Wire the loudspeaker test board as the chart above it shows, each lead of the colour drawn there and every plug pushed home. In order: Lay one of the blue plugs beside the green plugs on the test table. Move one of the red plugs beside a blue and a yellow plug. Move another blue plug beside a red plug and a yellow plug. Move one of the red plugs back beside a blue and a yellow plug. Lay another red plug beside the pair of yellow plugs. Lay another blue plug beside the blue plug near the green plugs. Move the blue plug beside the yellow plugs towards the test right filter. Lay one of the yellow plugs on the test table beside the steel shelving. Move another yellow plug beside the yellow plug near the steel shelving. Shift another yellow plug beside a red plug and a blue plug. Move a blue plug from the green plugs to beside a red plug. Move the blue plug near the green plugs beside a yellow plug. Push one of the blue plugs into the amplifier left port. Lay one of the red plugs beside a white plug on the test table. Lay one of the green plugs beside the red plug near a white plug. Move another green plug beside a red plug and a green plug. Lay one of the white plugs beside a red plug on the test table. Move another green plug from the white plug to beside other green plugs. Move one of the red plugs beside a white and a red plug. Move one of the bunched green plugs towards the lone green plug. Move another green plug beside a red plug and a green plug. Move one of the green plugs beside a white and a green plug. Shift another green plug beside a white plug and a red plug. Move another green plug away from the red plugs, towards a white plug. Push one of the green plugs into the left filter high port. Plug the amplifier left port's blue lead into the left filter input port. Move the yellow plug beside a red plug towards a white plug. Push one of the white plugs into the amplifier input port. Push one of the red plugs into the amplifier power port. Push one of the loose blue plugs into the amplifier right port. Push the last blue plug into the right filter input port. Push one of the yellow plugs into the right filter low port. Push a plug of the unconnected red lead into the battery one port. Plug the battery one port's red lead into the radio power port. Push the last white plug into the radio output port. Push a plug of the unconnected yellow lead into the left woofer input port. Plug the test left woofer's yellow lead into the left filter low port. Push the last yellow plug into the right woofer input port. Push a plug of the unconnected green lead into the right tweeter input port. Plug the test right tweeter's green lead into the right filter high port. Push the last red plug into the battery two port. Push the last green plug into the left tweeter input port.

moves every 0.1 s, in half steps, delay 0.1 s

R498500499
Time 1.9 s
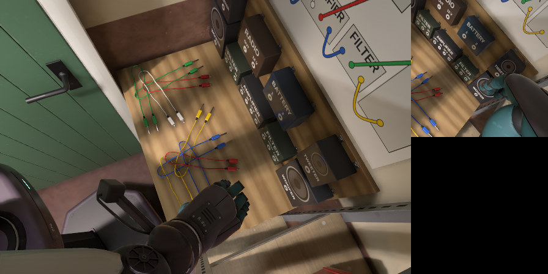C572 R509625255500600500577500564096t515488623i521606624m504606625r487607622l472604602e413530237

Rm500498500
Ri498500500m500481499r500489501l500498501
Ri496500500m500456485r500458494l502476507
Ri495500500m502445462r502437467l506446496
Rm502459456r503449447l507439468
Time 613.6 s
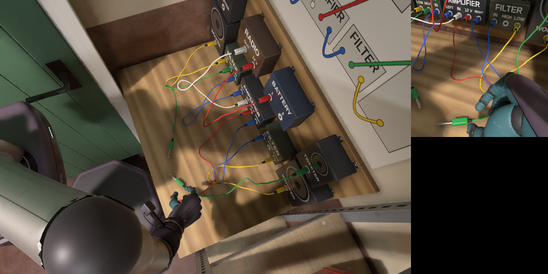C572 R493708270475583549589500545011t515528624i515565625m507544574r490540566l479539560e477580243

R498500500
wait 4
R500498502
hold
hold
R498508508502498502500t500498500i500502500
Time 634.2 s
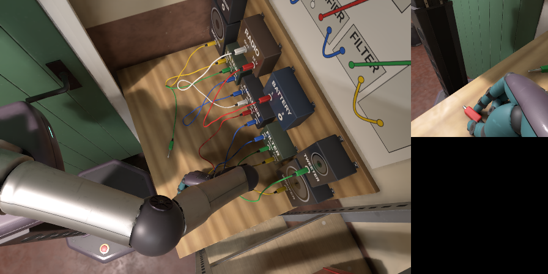C572 R495722266462577448420500560005t516533625i516561627m506544574r490540566l478539560e486622247

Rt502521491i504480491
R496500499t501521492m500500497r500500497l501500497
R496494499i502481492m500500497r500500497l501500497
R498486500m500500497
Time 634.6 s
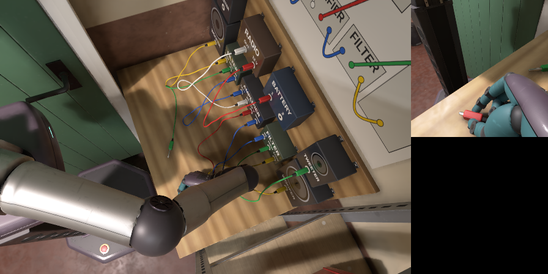C572 R495723266462577448420500560000t516535624i519557625m506544571r490540563l479539557e487622247

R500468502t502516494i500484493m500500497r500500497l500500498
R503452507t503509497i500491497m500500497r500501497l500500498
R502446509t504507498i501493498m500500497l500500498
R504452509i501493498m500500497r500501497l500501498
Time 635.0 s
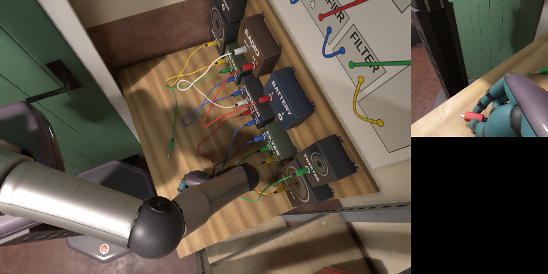C572 R495719266462577448420500559000t514536623i516556625m506544567r490540560l479539554e486619246

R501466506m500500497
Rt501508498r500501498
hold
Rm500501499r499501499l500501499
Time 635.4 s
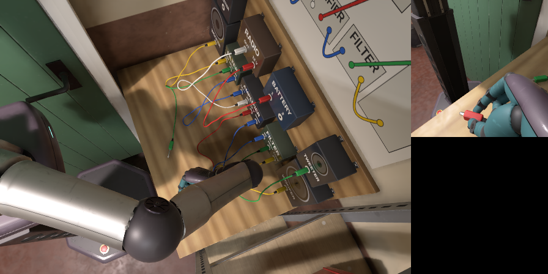C572 R496713267462577448420500560001t517535624i516558626m506544564r490541557l479540552e486614246

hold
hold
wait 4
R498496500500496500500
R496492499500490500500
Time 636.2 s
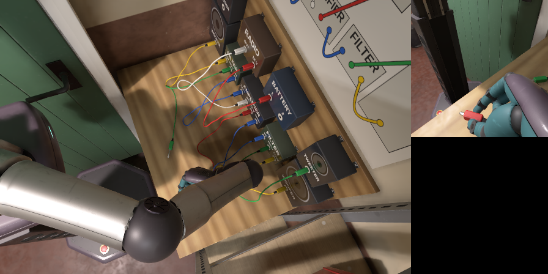C572 R496713267462577448420500560002t516534624i516558626m506545563r490542556l478541551e486614246

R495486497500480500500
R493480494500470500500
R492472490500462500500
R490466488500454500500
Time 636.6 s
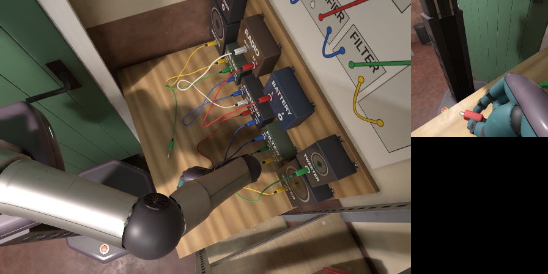C572 R495711266468577445414500551002t516534624i516558626m506545563r490542556l478541551e486612247

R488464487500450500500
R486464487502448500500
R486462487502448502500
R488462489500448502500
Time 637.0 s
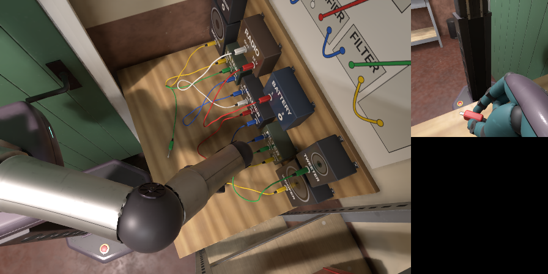C572 R495706264483577439403500526002t516534624i516558626m506545563r490542556l478541551e487605250

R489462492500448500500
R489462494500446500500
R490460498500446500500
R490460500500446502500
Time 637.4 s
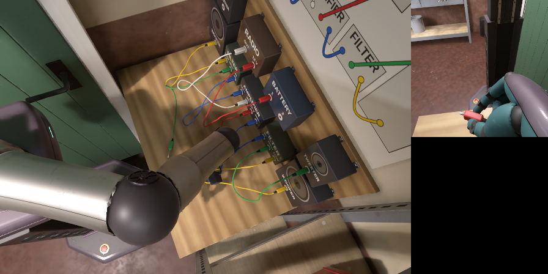C572 R494700263501577437400500498002t516534624i516558626m506545563r490542556l478541551e486597253

R491460502500448500500
R491462502500448500500
R491462502502448500500
R493462503502448502500
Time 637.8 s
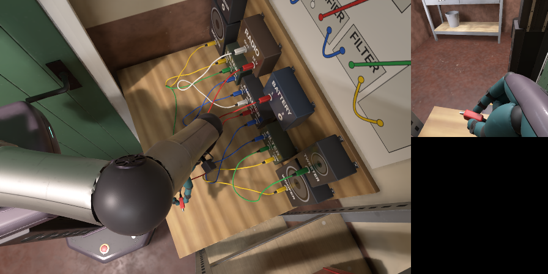C572 R494694263519577440405500470002t517534624i516558626m506545563r490542556l478541551e484589257

R497460505500448502500
R500458508500446502500
R505458515500446500500
R510458520500448500500t500510497r500501500l500501500e480456516
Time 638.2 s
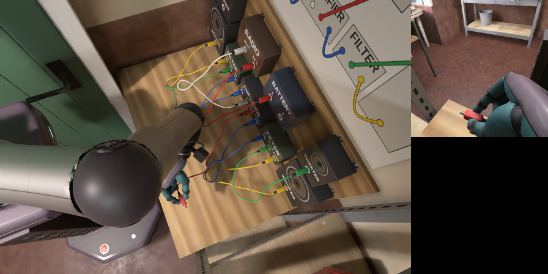C572 R494688264534578448417499444002t517534624i516558626m506545563r490542556l478541551e481581260

R515458526500448500500e479458512
R517456528500448500500
R519456528500446500500
R520456531502446500500
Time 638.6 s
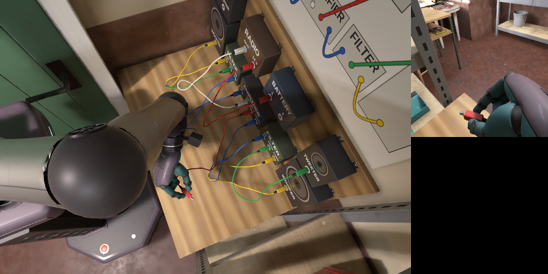C572 R497682269548578460436499423002t516534624i516558626m506545563r490543556l478542551e478574262

R523456529502448500500
R524456532502448500500
R530454535500448500500
R537454538500446500500
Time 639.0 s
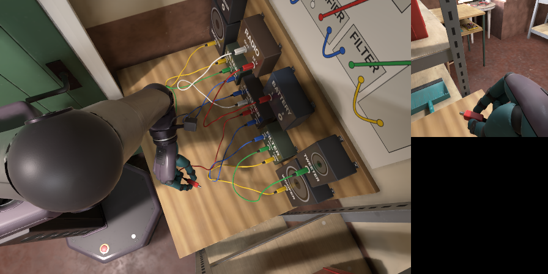C572 R501675274557579476461500408002t516535624i516558626m506545563r490543556l478542551e473566263

R546454544500446500500
R555454550500446500500e471466492
R560454553500448500500
R566454557500448500500t501511497i501491497
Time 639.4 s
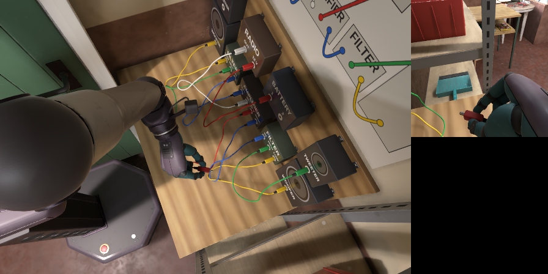C572 R509668282561579493489500401002t516535624i516558626m506545563r490543556l478542551e468560263

R570454557502448500500t501510497i501492497
R572454558502448500500
R580458559502454500500t501511496i502489496
R589460563500460498500t501513495i502487495
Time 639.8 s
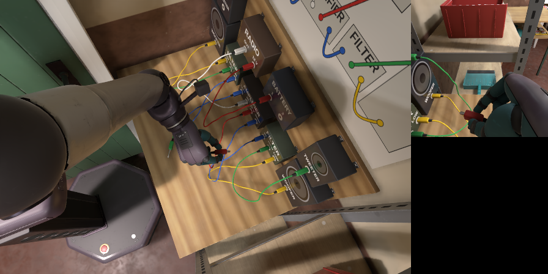C572 R520661292560579510516500401002t516535624i516558625m506545563r490543556l478542551e463555261

R600466568500468498500t501511496i502489496e514514501
R605472567500474498500t501513496i502487496
R600478559502482500500t501515495i502486495
R588484549500488500500t502517494i503483494
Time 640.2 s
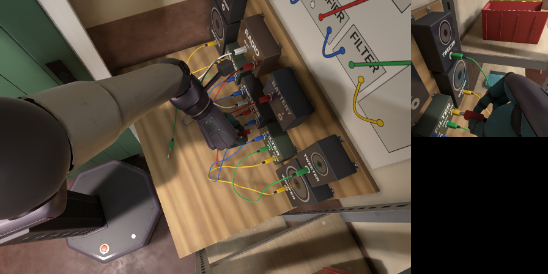C572 R535656303558579520533500406001t516535624i516558626m506545563r490543556l478542551e464556261

R565490534t502519493i503481492
R543496521t503520492i504480491
R522498511i504480492
Rt502514495i502487495
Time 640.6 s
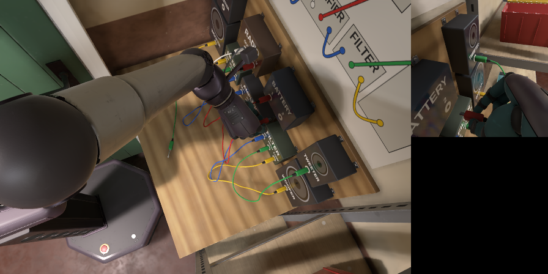C572 R546655309556579522537500407001t516536624i518557625m506545563r490543556l478542551e468560264

R502498500502500498500t501508497i497492497r500501499
R500498498t503508498
hold
hold
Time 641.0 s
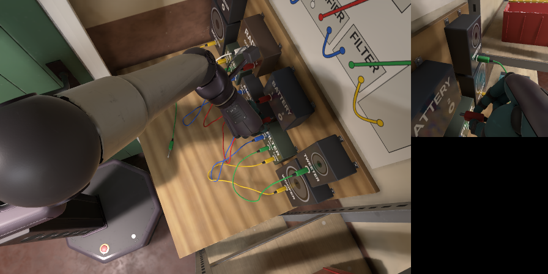C572 R547655309557579523537501407002t515535624i516558625m506545563r490543555l478542551e469561264

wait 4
R498498498
hold
hold
R502498498
R508498502500502498500
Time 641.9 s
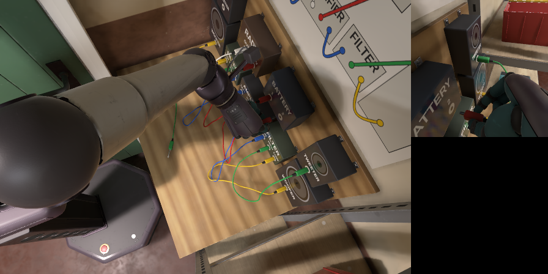C572 R547655309557579523537501407002t516535624i516558625m506545563r490543555l478542551e469561264

R516496503499504496500
R520496504499504494500
R519496506
R515498507
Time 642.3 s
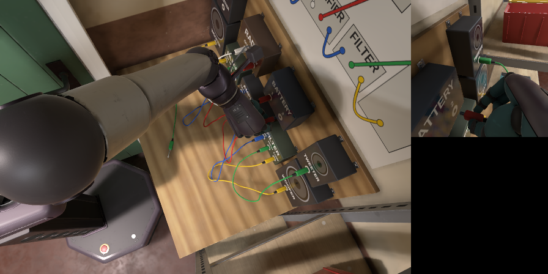C572 R549655309558578522535500406002t516535624i516558625m506545563r490543555l478542551e470562265

R513498507
R509498506
hold
Rt503512496i502490497
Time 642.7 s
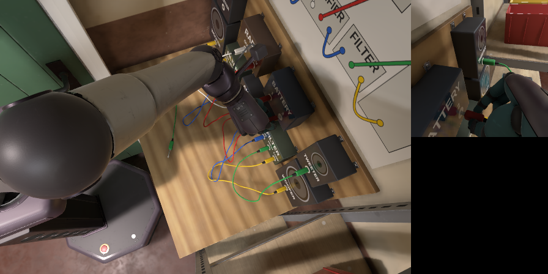C572 R551655310559577522535499406002t516535624i516558625m506545563r490543555l478542551e471563266

Rt503514496i502487496
Rt503515495i503485495
Rt503517494i503482493
Rt503518493i503480492
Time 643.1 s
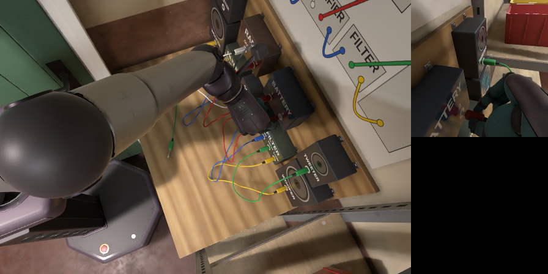C572 R551655310559577521535499406001t516536624i516559626m506545563r490543555l478542551e471563266

Rt504523490i504475489r500500501
R503498505t506532483i507467482
R505498505t506533483i508466481
R508498510t505533482i507464480
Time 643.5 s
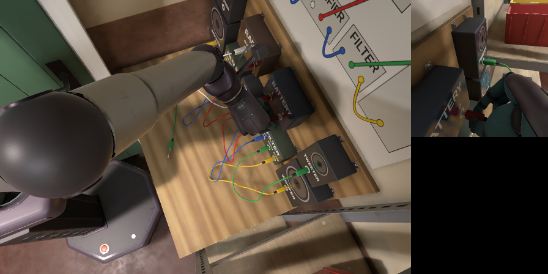C572 R551655310559577521535499406000t516537623i516559626m506545563r490543556l478542551e471563266

R512498513r500500499
R513498515
R517498516
R517498518
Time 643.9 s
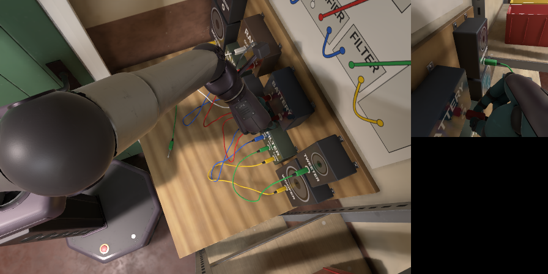C572 R552654311560578521534499406000t515538623i516559626m506545563r490543556l478542551e471564267

R517498518t507531484
hold
hold
Rt506531484i508462479
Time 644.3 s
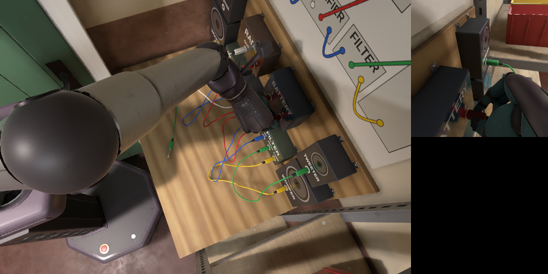C572 R553654311559578520534499406000t514539623i515560626m506545563r490543556l478542551e472565268

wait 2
R503498505
R498498498t505524489i506470486
Rt502508497i502489497
R498498498t500499500i500501500
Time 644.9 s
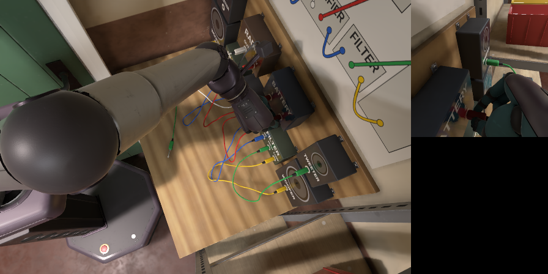C572 R553654311560578521534499406000t513539623i515560626m506545563r490543556l478542551e472565267

Rt500497500i500503500
Rt500496500i500505500
R498498500t501493501i499505499m500498503r500498504l501498503
Rt502494501i500503499m500499504l500499503
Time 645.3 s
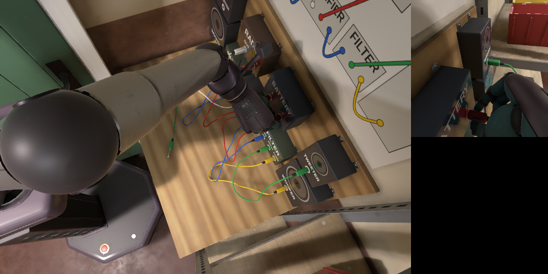C572 R554654312560577522535499406005t513535623i515564626m506545563r490543556l478542551e472564267

Ri500500499m500499507r500498507l501498506
Rt501498501r500500504l500500504
R495494497r500500504l500500502
R487488495m500500502r500500502l500500502
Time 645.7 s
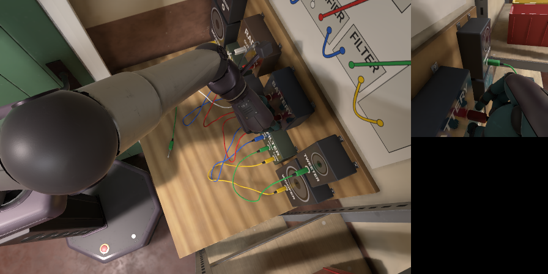C572 R554654311560577522535499406010t514529624i515566625m507543570r490541563l478540557e472564267

R474476488m500500502r500500502
R459468483m500500502r500500502e473470480
R434466474m500500502l501500501
R413468468m500500502r500499501
